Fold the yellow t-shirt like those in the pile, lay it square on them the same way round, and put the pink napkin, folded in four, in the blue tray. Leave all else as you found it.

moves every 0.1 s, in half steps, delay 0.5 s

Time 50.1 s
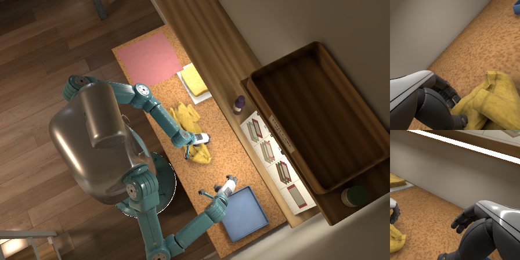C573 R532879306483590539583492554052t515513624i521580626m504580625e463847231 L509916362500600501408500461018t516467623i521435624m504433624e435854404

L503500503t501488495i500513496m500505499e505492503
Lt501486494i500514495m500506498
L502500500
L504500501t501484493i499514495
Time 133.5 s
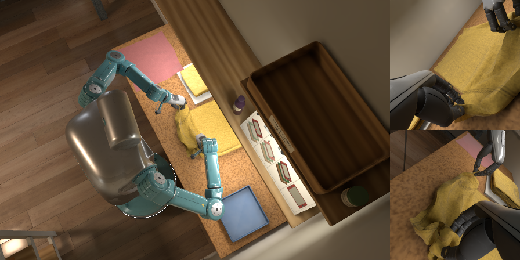C573 R509912355508597476470525592029t515525625i521569625m504569625e518870275 L479911412500600500401500486000t517456622i524444625m504447624e399868457

R509482479506514499500 L498502500
R510478474508518500500t500498500i500501500 L496504499
R513474468508520500500i500501500 L496504499
R516472467510524500500t500498500i500502500m500501500 L496504499
R516470463512526501500t500499500 L496502501
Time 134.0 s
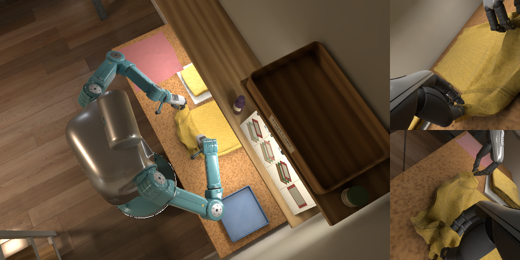C573 R510912354507597476472525593032t515523625i521571626m504571625e518869274 L479911412500600500401500486000t517456622i524444625m504447624e399868457

R515468460512528501500t500498500i500502500m500502500 L496504501
R515466458512528501500t500499500 L496504499
R517466459512526501500t500498500m500502500 L496504499
R517468461510526500500i500501500 L494504501
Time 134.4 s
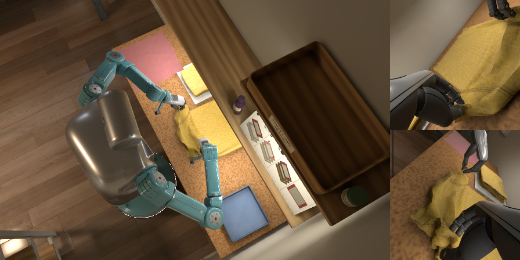C573 R512907349505598481485519597035t515522624i521572626m504572625e517865265 L478912412500600500401500486000t517456622i524444625m504447624e398869457

R514470464510524500500t500498500i500502500m500502500 L494504501
R511474468510522500500m500501500 L496504499
R510476472508520500500t500498500m500501500 L498504500
R509482477506516501500
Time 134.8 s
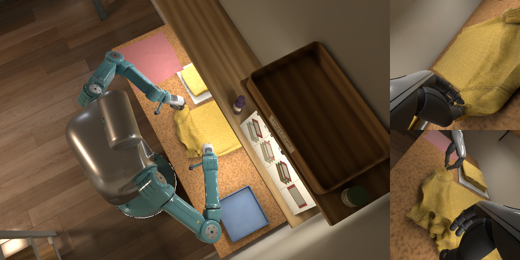C573 R515900340501599490505510599039t515520624i521574626m504574625e514855251 L477913412500600500401500486000t517456622i524444625m504447624e397869457

R508486483504512501500 L498502502
R505492489
R501498496502502500500
hold
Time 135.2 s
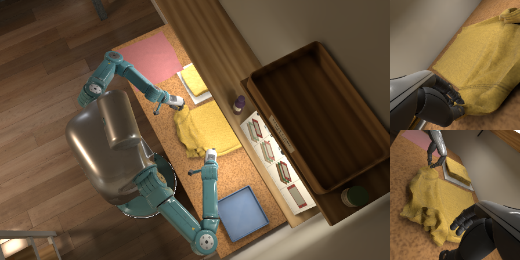C573 R518894333500600497522503597042t515518624i521576626m504575625e509837240 L476913412500600500401500486000t517456622i524444625m504447624e396869457

hold
R499510506
R497520514500502500500t500501500
R493530521500504500500
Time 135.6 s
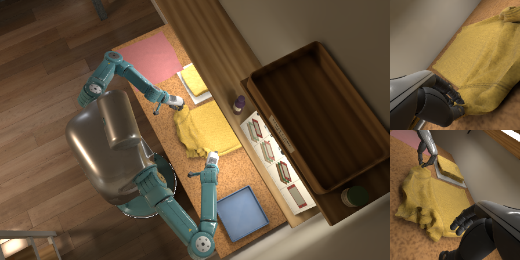C573 R519891330500600500529500596043t515517624i521576626m504576625e506826237 L476914412500600500401500486000t517456622i524444625m504447624e396869457

R492536525500506500500
R492540529
R492542529500504498500i500499500m500499500
R493542523500504498500
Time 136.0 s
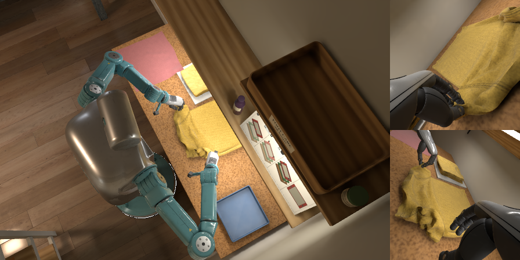C573 R519893331499600500529500596043t515517624i521576626m504576625e506827237 L476914412500600500401500486000t517456622i524444625m504447624e396869457

R496540520500504500500
R497536514
R500532508
R501530504
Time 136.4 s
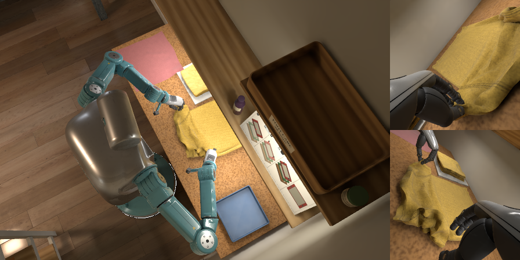C573 R518900337499600500532500595043t515518624i521576626m504576625e509840241 L476914412500600500401500486000t517456622i524444625m504447624e396869457

R502532502
R502532502
R501530504
R502526502
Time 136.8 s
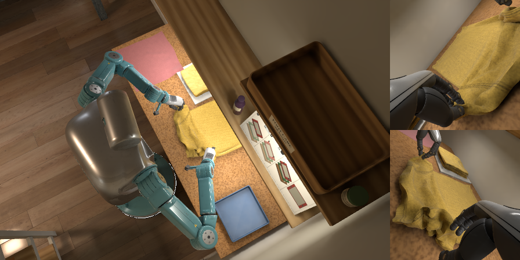C573 R517908340500600500534500594042t515518624i521575626m504575625e509852245 L476914412500600500401500486000t517456622i524444625m504447624e396869457

R500524502
R500520502
R500514502
R502508500m500501500
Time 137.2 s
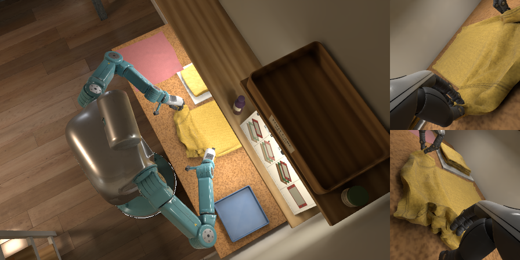C573 R517915341500600500534500594042t515518624i521575626m504575625e508856246 L476914412500600500401500486000t517456622i524444625m504447624e396869457

hold
R500506498i500502500
hold
Rt500502500i500499500m500499500
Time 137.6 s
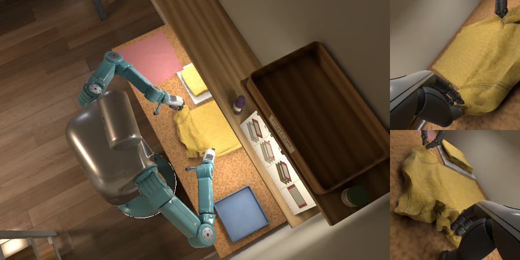C573 R517919342500600501534500594041t515518624i521574625m504574625e507859247 L476914412500600500401500486000t517456622i524444625m504447624e396869457

Rt501504500
Rt500502500i500499500
Rt500505499i500498500m500499500
Rt500501500i500499500
Rt500502500
Rt501510498i499494499m500497499
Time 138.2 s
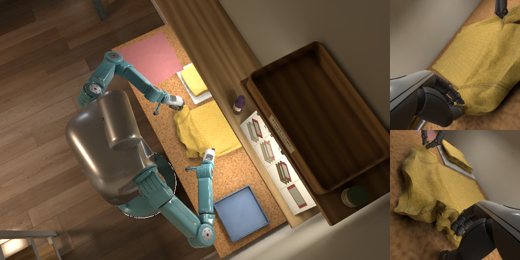C573 R517920342500600501534499594040t515519624i521574625m504574625e507860247 L476914412500600500401500486000t517456622i524444625m504447624e396869457

Rt500501500i500497500m500497500
Rt500507499i500496500
Rt499496501i500500501m500500501
Rt500502500i500498500
Rt501509498i500493498m500497499
Rt500500501i500497500m500497500
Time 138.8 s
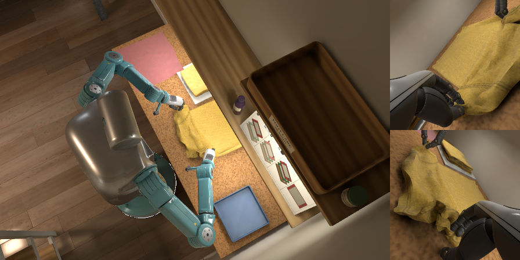C573 R517920342500600501534499594030t516527624i521571625m504571624e507860247 L476914412500600500401500486000t517456622i524444625m504447624e396869457

Rt500504499i500495499
Rt499494501i500501501m500500501
Rt500498500i500499500m500499500
Rt500503500i500498500
Rt500499500i500500501m500499500
Rt500501500i500499500
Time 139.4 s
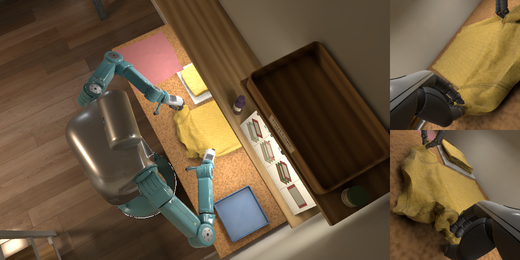C573 R517920342500600501534499594021t516532623i521568624m504569624e507860247 L476914412500600500401500486000t517456622i524444625m504447624e396869457

Rt501509498i500493498m500496499
Rt500499501i500497500m500497500
Rt500504499i500495499
Rt499495502i500501501m500500501
Rt500497501i500500501m500499501
Rm500499500
Rt500501500i500497500m500496500
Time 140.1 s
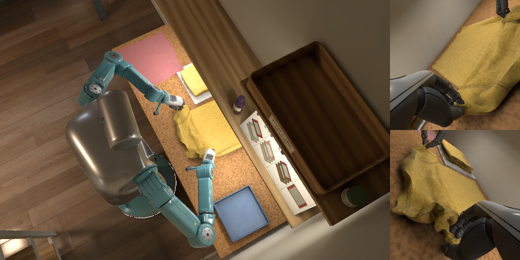C573 R517920342500600501534499594018t516533623i521566625m504566625e507860247 L476914412500600500401500486000t517456622i524444625m504447624e396869457

Rt500505499i500497499m500498499
Rt500502500i500497500m500498500
Rt500502499i500497499
Rt501510497i500491498m500496499
Rt502520493i499485495m501492497
Rt503524490i499482493m501490496
Rt502519492i499485494
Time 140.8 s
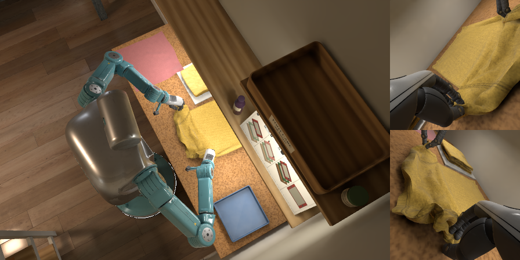C573 R517920342500600501534499594018t515531624i521564626m504564625e507860247 L476914412500600500401500486000t517456622i524444625m504447624e396869457

Ri499485494m500495498
hold
Rt502517492i499484494m500495498
hold
